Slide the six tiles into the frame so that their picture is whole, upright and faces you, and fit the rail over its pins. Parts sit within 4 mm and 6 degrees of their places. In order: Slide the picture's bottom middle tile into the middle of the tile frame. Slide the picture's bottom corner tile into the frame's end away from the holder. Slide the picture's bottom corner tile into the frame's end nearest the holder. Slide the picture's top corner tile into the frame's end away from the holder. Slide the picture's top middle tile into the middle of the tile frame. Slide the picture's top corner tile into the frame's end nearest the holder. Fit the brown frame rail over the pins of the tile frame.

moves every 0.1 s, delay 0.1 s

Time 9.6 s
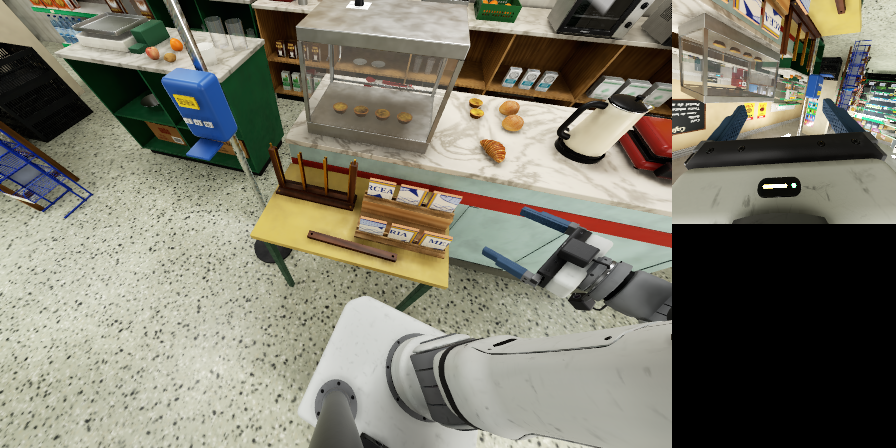C558 R582599307443529577426524437110e555513246

hold
B500500502
B500500506
B500500513
B500500523
B500500533
B500500542
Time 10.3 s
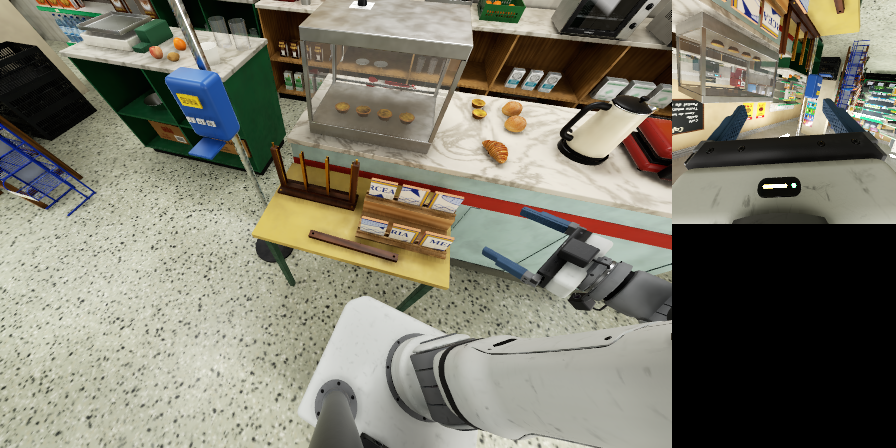C558 R582600307443529577426524437110e555513246

B500500551
R499500500 B500500559
B500500568
B500500576
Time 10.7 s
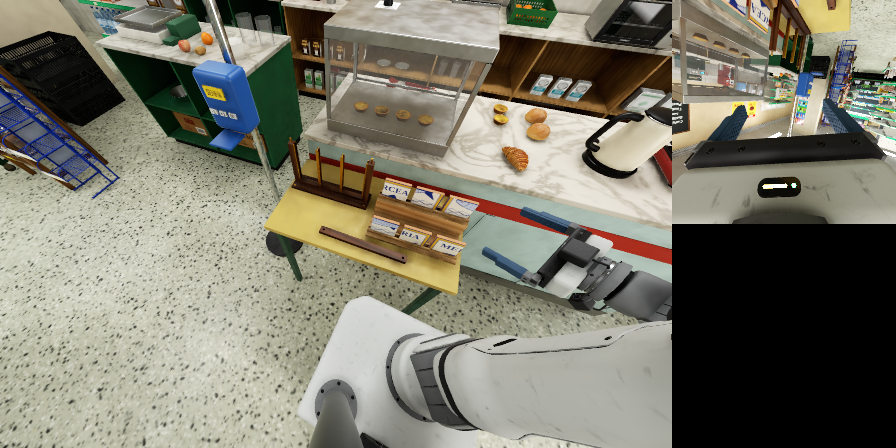C558 R582600307443529577426524437110e555513246

R500500500 B500500585
B500500593
B501500600
B501500606
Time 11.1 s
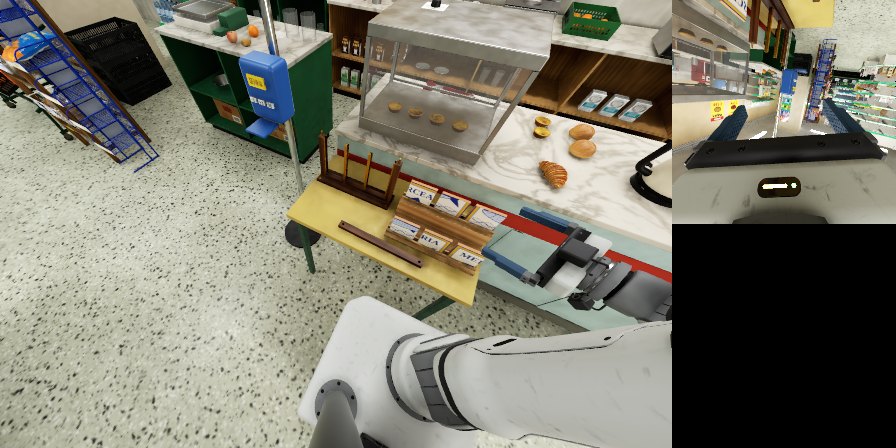C558 R582600307443529577426524437110e555513246

R500500501500499500500 B501500614
B500499618
B499499623
B501501625
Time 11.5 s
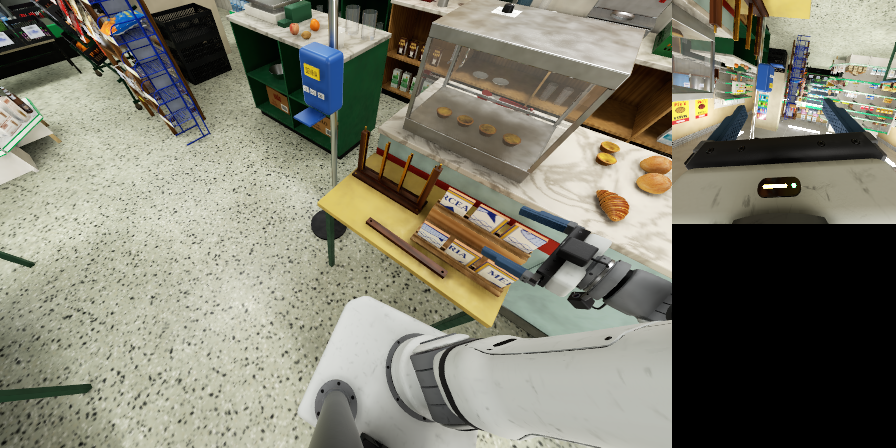C558 R582600307443529577427524436110e555513247

R498501503 B501500630
B498497627
B499500625
B502505622
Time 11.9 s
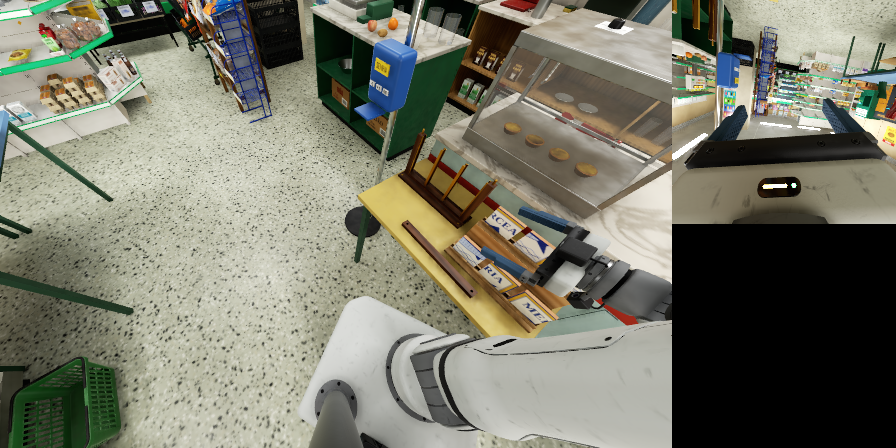C557 R582599308443529577427524436110e553514250

B499499619
B499499618
B502504613
B501503612
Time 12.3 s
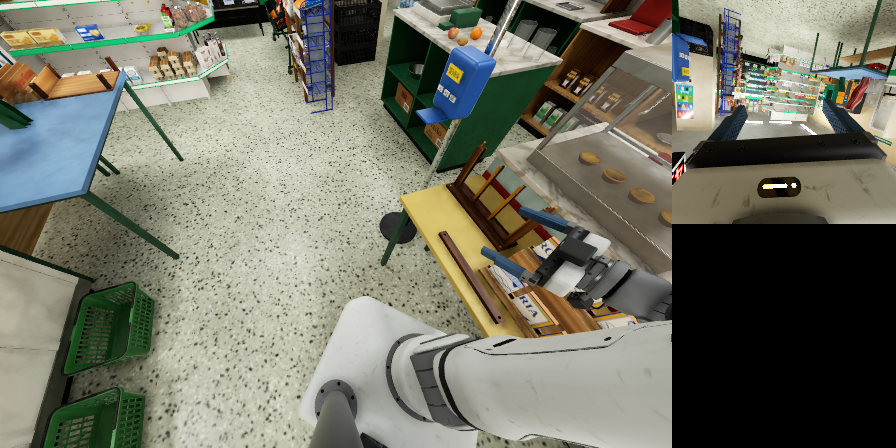C557 R582599308443528577427524436110e553514250

B497497606
B500502602
R499501504 B501505599
B499499593
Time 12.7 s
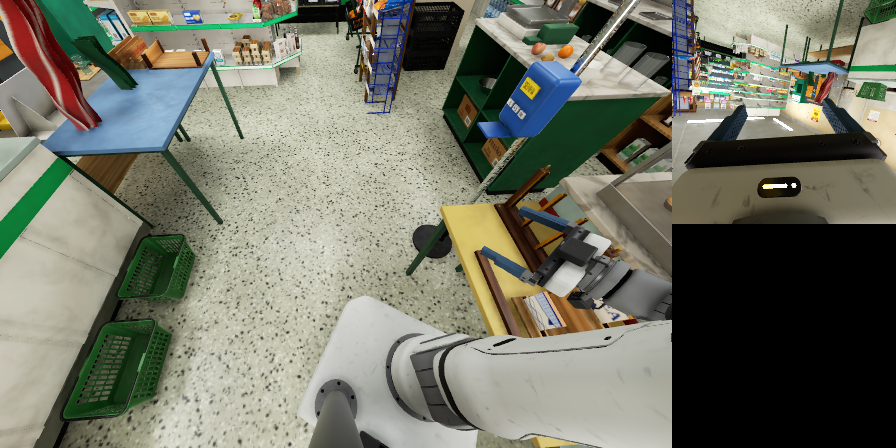C558 R582600307443529577427524436110e555513245

B500500592
R502499496 B502505583
B500501578
B499500575
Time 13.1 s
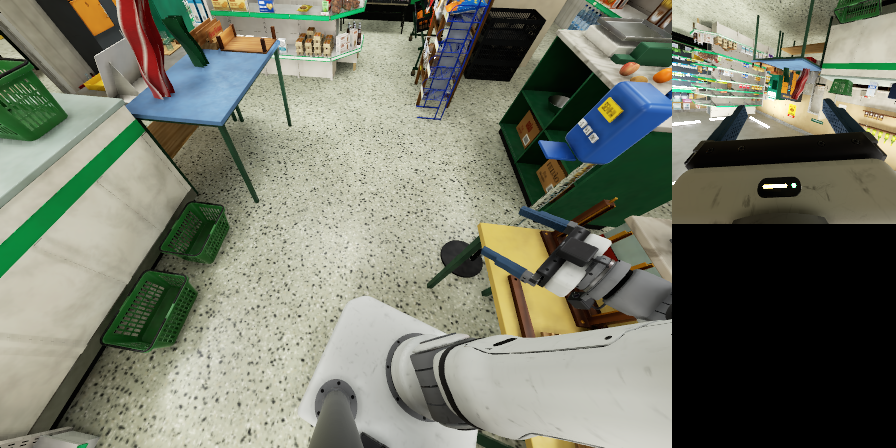C558 R582600306443530576427524436110e556513245

B501503568
B500503564
B499500556
B499502551
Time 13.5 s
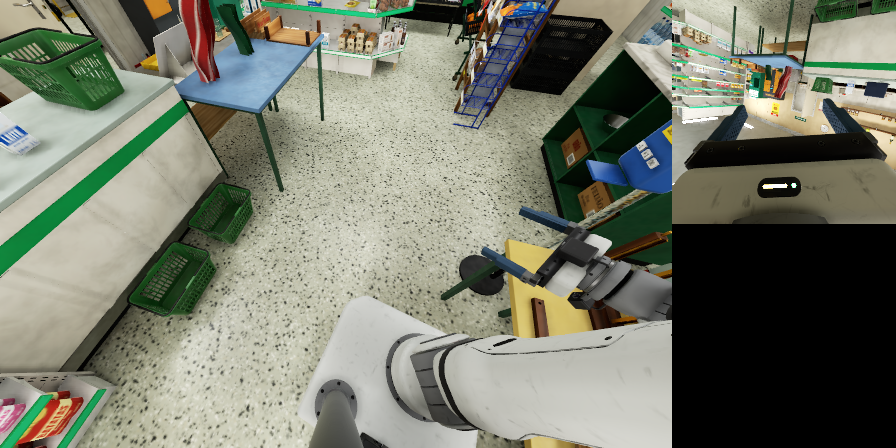C558 R582600306443530576427524436110e556513244

R500500500500501500500 B500503543
B499502534
R502499497 B499502527
B500502518
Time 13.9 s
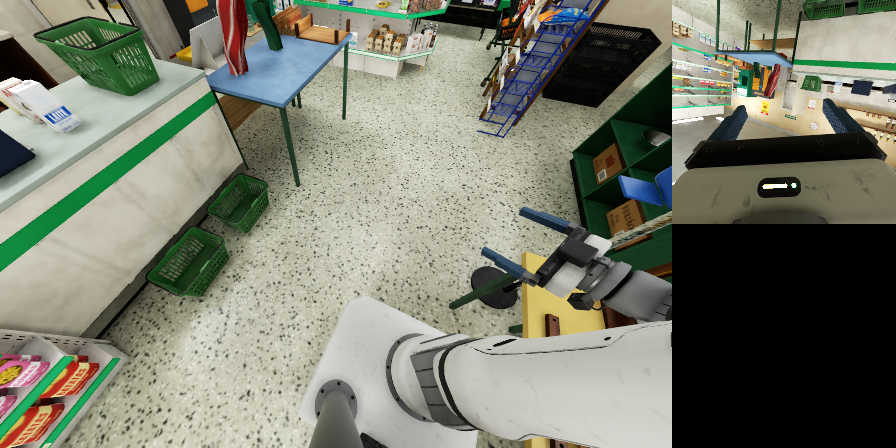C558 R582600307443529577426524437110e555513246

B500502509
R501500500 B501502499
B503502487
B505502474
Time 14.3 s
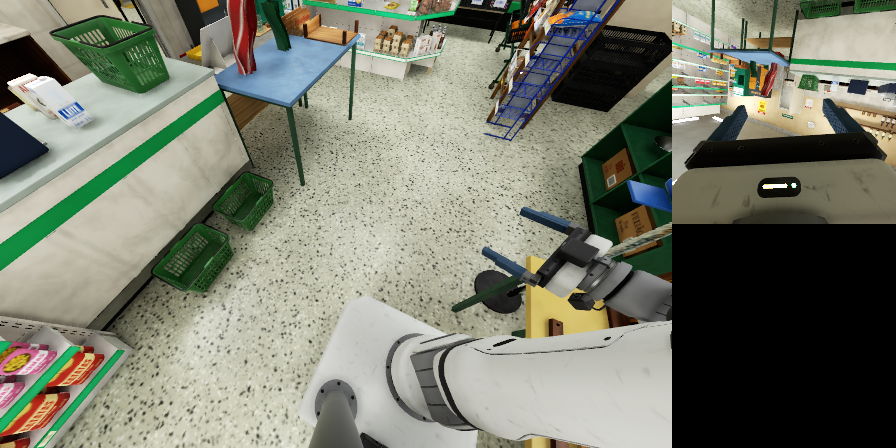C558 R582599307443529577426524437110e555513246

B506502457
B508502442
R500500499 B511501429
B513501417
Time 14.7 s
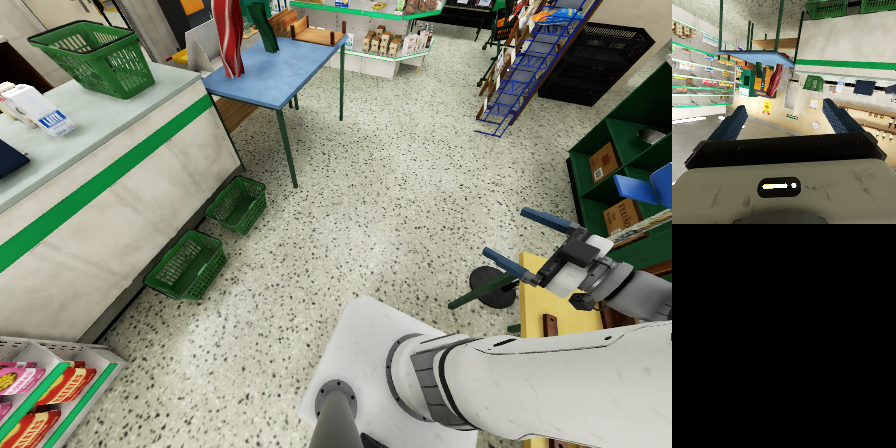C558 R583599307443529577426524437110e556513247

R502501501 B514501406
B514501396
B516500390
R502500500500501500500 B516499382
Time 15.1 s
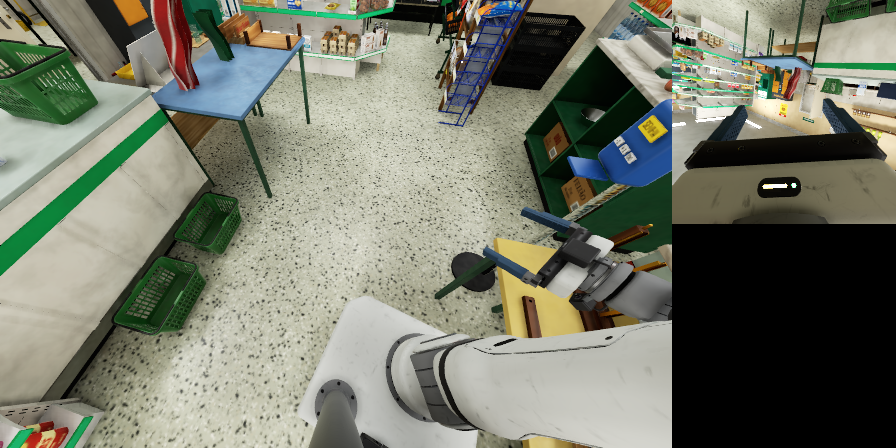C558 R583599307443529577426524437110e557513246

R501500500 B516500376
B519497371
B522496369
B518501373
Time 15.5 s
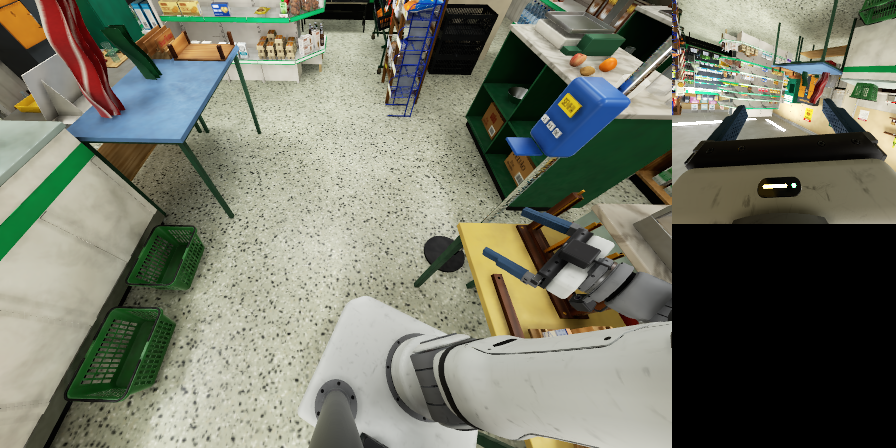C558 R583599306444529578426524438110e556513246

B518500372
B521495379
B518498385
B515501388
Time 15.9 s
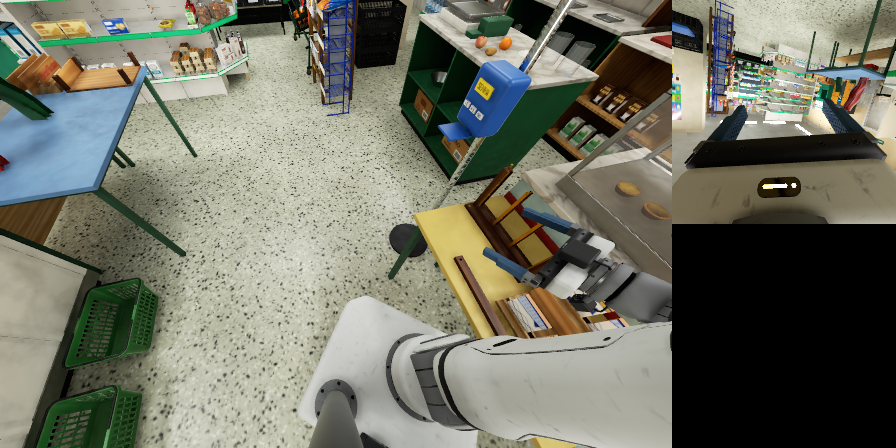C558 R582600306444529578426523437110e552514245

B517496395
B517494403
B514499413
B513498416
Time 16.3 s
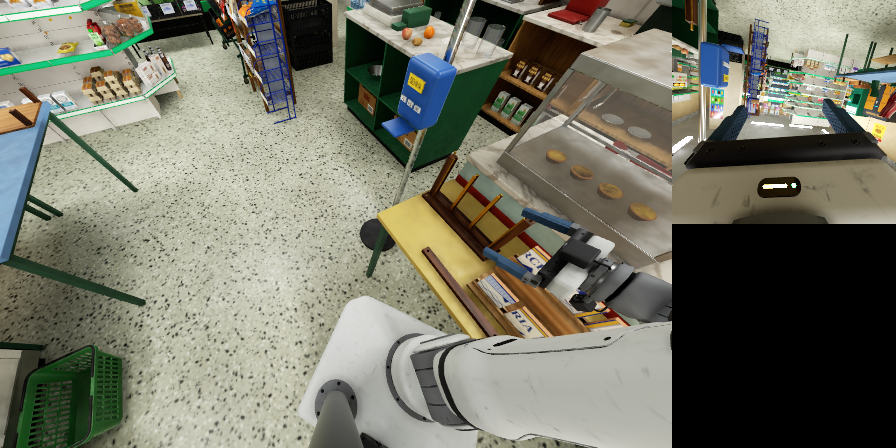C558 R582600306444529577426523437110e553514246

B513494428
B510497436
R497499500500499500500 B508498445
B506495457
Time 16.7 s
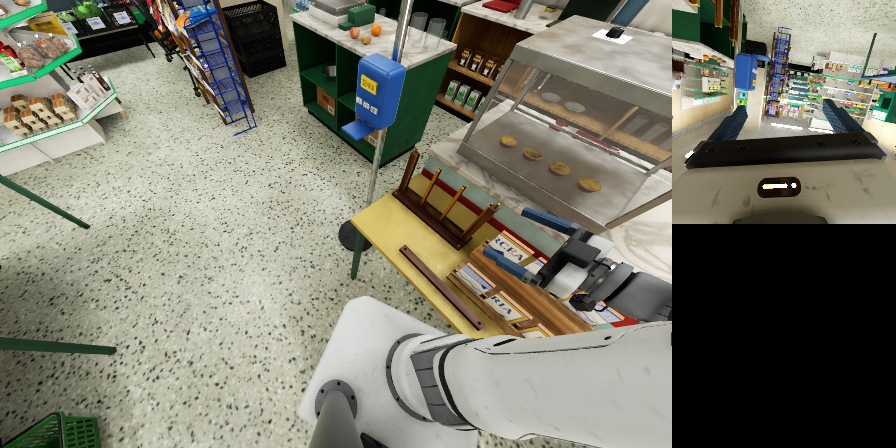C558 R583600307444529577426524437110e555513246

R503501501 B504495467
B501496477
hold
hold
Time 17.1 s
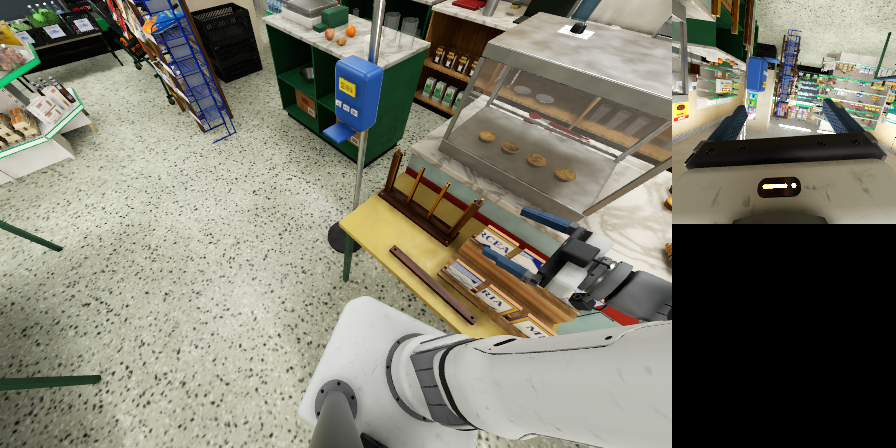C558 R583599307443529577426524437110e556513246

hold
hold
hold
hold
